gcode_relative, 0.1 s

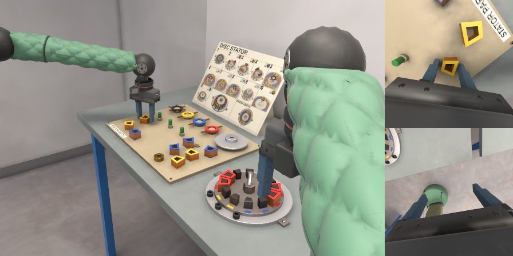R 587 -429 1124, 0 0 -100, 0 -100 0, 110. L 800 446 885, 0 0 -100, -46 89 0, 46. Camera 245 -657 1437, 52 73 -44, 82 -57 2

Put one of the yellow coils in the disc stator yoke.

T2 G91 G1 X0.0 Y0.3 Z-0.6 A0.0 B0.1 C0.3 S6.3
